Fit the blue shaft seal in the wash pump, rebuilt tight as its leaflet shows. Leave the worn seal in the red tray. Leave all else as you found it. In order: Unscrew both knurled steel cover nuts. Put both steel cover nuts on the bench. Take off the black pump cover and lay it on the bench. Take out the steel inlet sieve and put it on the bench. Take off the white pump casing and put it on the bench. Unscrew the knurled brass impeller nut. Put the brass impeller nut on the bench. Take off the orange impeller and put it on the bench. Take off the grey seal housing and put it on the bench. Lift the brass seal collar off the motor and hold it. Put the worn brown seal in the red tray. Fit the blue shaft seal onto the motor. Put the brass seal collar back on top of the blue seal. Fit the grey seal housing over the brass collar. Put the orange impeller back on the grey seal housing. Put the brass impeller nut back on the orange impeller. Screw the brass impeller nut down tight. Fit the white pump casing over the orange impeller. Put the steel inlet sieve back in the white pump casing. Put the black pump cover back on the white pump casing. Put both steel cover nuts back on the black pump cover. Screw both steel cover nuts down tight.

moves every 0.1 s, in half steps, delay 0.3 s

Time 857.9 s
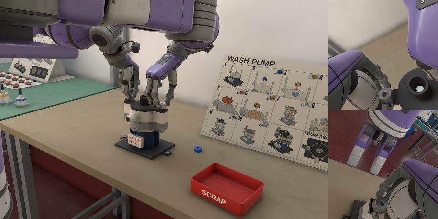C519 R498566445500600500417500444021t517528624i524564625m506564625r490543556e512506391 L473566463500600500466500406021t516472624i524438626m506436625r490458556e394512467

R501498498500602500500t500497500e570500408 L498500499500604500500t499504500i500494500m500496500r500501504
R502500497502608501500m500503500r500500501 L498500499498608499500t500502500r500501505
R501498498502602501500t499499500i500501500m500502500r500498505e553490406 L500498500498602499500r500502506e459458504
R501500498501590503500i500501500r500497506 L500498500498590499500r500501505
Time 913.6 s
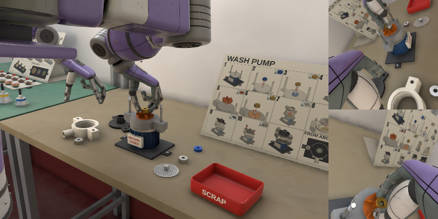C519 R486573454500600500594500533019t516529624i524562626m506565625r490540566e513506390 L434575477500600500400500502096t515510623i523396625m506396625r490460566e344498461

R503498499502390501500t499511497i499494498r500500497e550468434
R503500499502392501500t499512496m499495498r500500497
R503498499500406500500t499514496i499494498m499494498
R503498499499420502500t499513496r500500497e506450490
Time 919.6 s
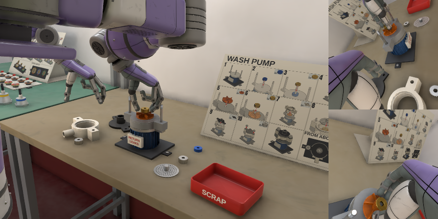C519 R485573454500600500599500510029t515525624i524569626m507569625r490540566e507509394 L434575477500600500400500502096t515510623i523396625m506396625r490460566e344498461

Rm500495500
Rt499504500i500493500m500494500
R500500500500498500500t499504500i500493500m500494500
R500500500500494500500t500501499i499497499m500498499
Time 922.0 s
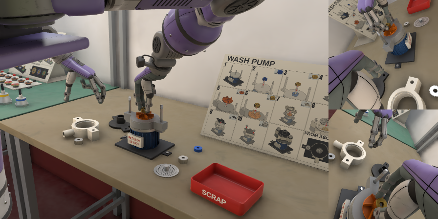C519 R486573454501600500438501578015t516530624i524560625m507561625r490543556e527496373 L434575476500600500400500502096t515510623i523396625m506396625r490460566e344498461

R500502500500400500500
R500500500500392500500
R499500502500390500500
R499500502498394499500
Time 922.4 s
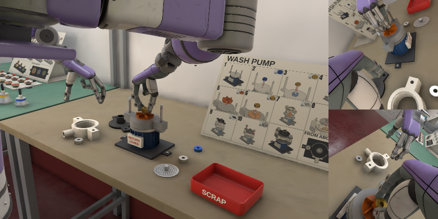C519 R486573454501600500407500536015t516531624i524560625m506562625r490543556e521510380 L434575476500600500400500502096t515510623i523396625m506396625r490460566e344498461

R499498502498416499500e409484577
R499498502499440497500
R499498502499468497500t499517494
hold
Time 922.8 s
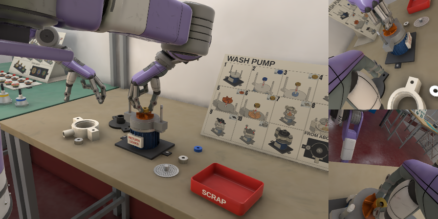C519 R486573454499600501408499462015t516531624i524560625m506561625r490543556e503510397 L434575476500600500400500502096t515510623i523396625m506396625r490460566e344498461

R499496502
R497492501
R497486501
R499484502
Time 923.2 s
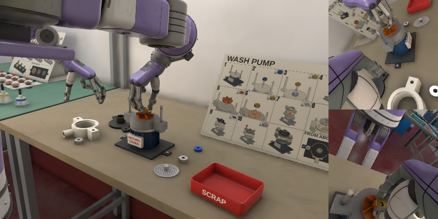C519 R486573454499600501417499444015t516531624i524560625m506562625r490543556e498509401 L434575476500600500400500502096t515510623i523396625m506396625r490460566e344498461

R500486500
R501490498
R501494498
hold
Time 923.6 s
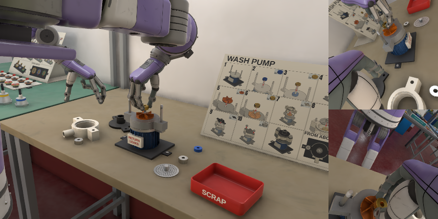C519 R485570454499600501417500444015t514531624i524560625m506562625r490543556e499508400 L434575477500600500400500502096t515510623i523396625m506396625r490460566e344498461

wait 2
Lm500502500
Lt500501500i497499500m499518497
Lt500502500i494499499m499546483
Li493499499m500553459
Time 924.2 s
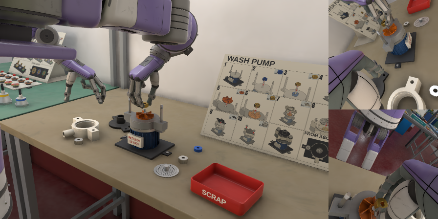C519 R486569454500600500417500444015t514531624i524560625m506563625r490543556e499508400 L434575477500600500400500502096t515510623i523396625m506397625r490460566e344498461

Lm501536456
Lt500501500m501513471
Li499497499
Lm500500496
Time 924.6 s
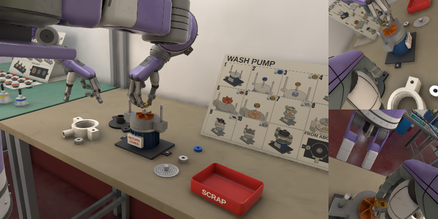C519 R486569454500600500417500444015t514531624i524560625m506563625r490543556e499508400 L434575476500600500400500502071t515512623i516397625m505454586r490460566e344498461

Lt500499500i500501500
R503486499500512500500 Lt500494501i500508501
R506470497500528500500 Lt500488501i500512501
R524456486500550500500t502517495m500491496e577474444 L506486497t500486500i500514495
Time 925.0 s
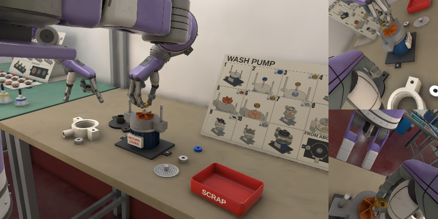C519 R486569454500600500417500444015t514531624i524560625m506563625r490543556e499508400 L434575477500600500400500502071t515512623i515396624m506456574r490460566e344498461

R545456473500566500500e597474417 L518470492500498500500t500488495i500513489
R563466462500578500500e602480395 L542462482500494500500t500488488i501512483
R573482456501582503500e593490382 L567466471500490500500t501488484i501511488
R575496455501582503500e579494379 L587470464500490500500t501490488i501509494
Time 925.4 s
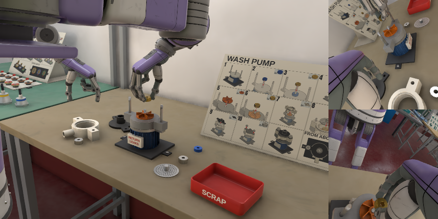C519 R490562451501600500403501474015t514531624i524560625m506562625r490543556e513503390 L435572476500600500400500501045t515496623i515415620m506456574r490460566e345497461

R575506455501582503500e561496383 L595480461500490500500i500503499
R573518456499582502500 L597490458500490500500t500497498i500503500
R572522458502580501500 L597492458501488498500t500496499i500501500
R566540459500580500500 L595498457500488500500t500496499i501504499m500500499r500500499
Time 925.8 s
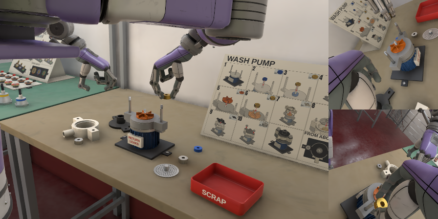C519 R506560442500600500406501533015t514531624i524560625m506562625r490543556e530502365 L452566469499600500400499494026t516483607i516427608m506456574r490460566e357495467

R560550462500582500500e515498417 L596502460500490500500t500498500i500501500m501500500r500501500
R552560469500582500500e509494434 L590516461501490498500t500498500i500503499r500500499
R543566476500580500500 L580532467501490498500t500502500i500499500m500500501r500500501
R531572481500576500500 L555550476500492500500t501500500
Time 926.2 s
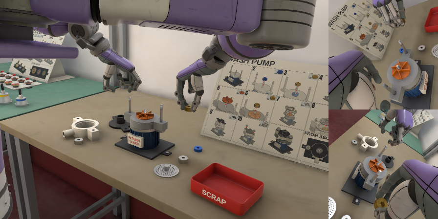C519 R520568433500600499441501581015t514531624i524560625m506562625r490543556e536502344 L473565460499600500401499487021t516479606i517430607m506456574r490460566e378496470

R521568487501570498500e496534479 L529554489501494498500e537534491
R512570491500568500500e489564482 L509554496501496498500t500499500e517532494
R510576494501572498500 L503544499r500500499e507526495
R509576496501568498500 L500532500
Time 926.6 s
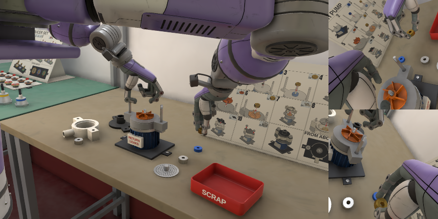C519 R527582429500600499493501600015t514531624i524560625m506562625r490543556e536504337 L485574455499600500402499480021t517479606i517429607m506456575r490460567e392503469

R506558501502554497500t503517495i499492498 L499514502
R503542502501534498500
R502532501
R503524499
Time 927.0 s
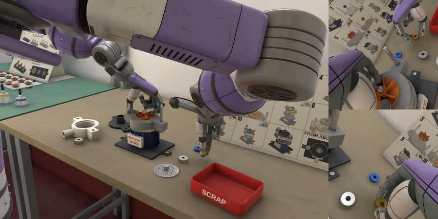C519 R529598428499600500540500591015t515531624i524560626m506562625r490543556e533518337 L486581455500600500402500480021t517478606i517429607m506456575r490460566e393507468

R500512500
hold
hold
hold
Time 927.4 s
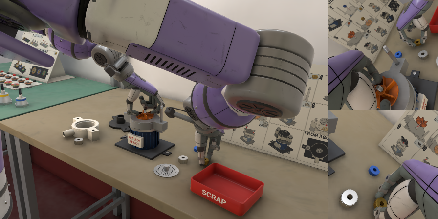C519 R529602428500600500544500590015t516531624i524560626m506562625r490543556e532522338 L486581455500600500402500480021t517478606i517429607m506456575r490460566e393507468

Rt501510497i499495498m500495498 Lt500496500i500504500
Rt500502500i500499500m500499500 Lt500495500
Rt500499500i500501500m500501500 Li500504501
Rt500499500i500502500m500501500 Li501504501
Rt500499500i500502500m500502500 Lt501498500i501505500
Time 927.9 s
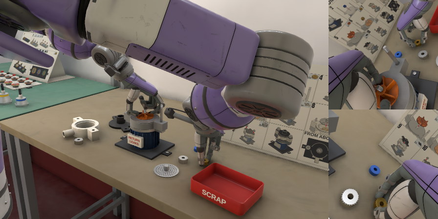C519 R529602428500600500543500590016t516531624i524560626m506563625r490543556e532522338 L486581455500600500402500480018t517476606i517431607m506456575r490460566e393507468

Rt500498500i500503500m500503500 L500502500t501498500i501505500
Rt500493500i500509500m500507500r500499503 Lt501497500i499500500
Rt500488500i499514500m500512500r500499505 Lt500497500
Rt500484500i499516500m500515500r500499505 Lt500500499i500502499
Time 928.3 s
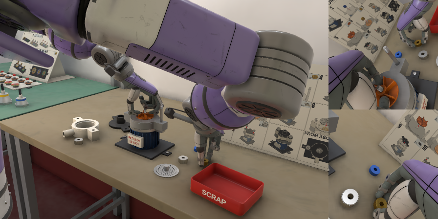C519 R529602428500600500543500590020t516529625i524563626m506565626r490543556e532522338 L486581455500600500402500480012t517472606i518436608m506456575r490460566e393507468

Rt500487500i500513500m500512500r500499506 Lt500499498i501505498m500500497r500500498
Rr500499505 Lt500498499i501506498r500500497
Rr500499504 Li501504499m500500497r500500497
Lt500499500i500503500m500500497r500500497
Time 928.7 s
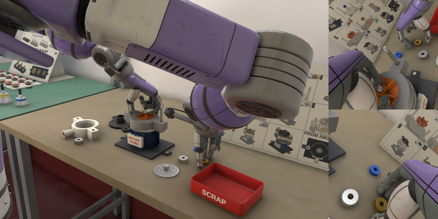C519 R529602428500600500543500590050t515514625i524579626m506580626r490542561e532522338 L486581455500600500402500480010t518471606i518436608m506456574r490460566e393507468

Lm500500497r500500497
R500496500 L500494500t500499499i500503499m500500497r500499498
R500482500 L500480500t500498499m500500497r500499498
R501460503 L499464502i501504498
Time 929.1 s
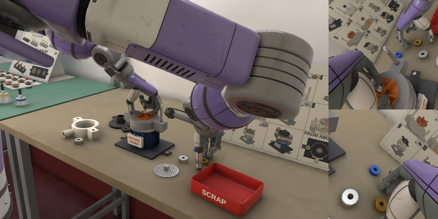C519 R529602428500600500543500590059t515509625i524584626m506584626r490540566e532522338 L486581455500600500402500480009t518471606i518437608m506456570r490460561e393507468

R499438502 L500462500m500500498r500499499
R500422500 L500470500i501504499m500500499
R500414500 L500482500m500500501r500500501
R500418500e510458490
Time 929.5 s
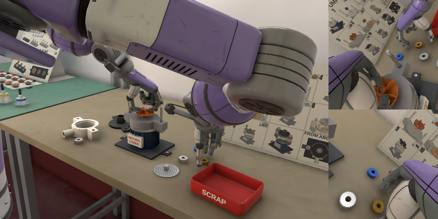C519 R529596428500600500544500590060t515509625i524584626m506584626r490540566e533518337 L486576455500600501402500480008t518470606i518437608m506456567r490459559e392504469

R500436500e508466493
R501460498e505480496
R500482500
hold
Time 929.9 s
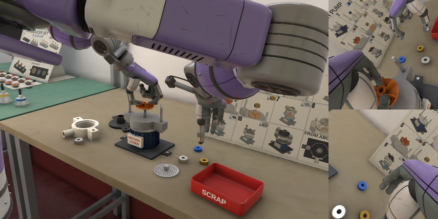C519 R529578428500600500544500590060t515509625i524584626m506584626r490540566e535510334 L486573455500600501402500480008t518470606i518437608m506456567r490458560e392503469

hold
Rt500499500i500502500m500502500 L494480506500496500500
R497498501t500493500i500507500m500508500 L486462517500492500500
R485488510t500488500i500513500m500513500 L466454541500488500500e459466507
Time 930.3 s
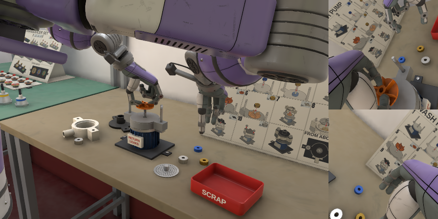C519 R529575428500600500544500590060t515509625i524584626m506584626r490540566e535509334 L486573455500600500402500480008t518470606i518437608m506456567r490458560e392503469

R468480521500496500500t500484499i500516499m500516499 L447462562500484500500e440468505
R441478536500494500500t500485498i499511499m500515499 L435474576500484500500e429478504
R421482547500492500500i500508498 L429486582500484500500e427488500
R408492554498490499500m500504500 L428500584499482502500e429496497
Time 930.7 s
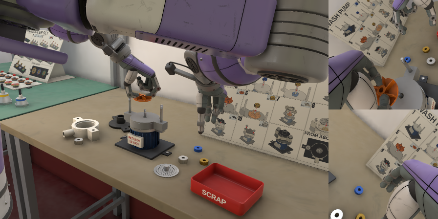C519 R527573429500600500543500590080t515500625i524595626m507594626r490540566e535509336 L481566460500600501404500473008t518470606i518438608m506456567r490458560e384497470

R411492556501490498500 L432500581500482500500e438496493
R408498554500492500500 L432510581500484500500e441500490
R409502552500492500500i500503499 L430518580500484500500e449504490
R413510552500490500500 L431526578500484500500
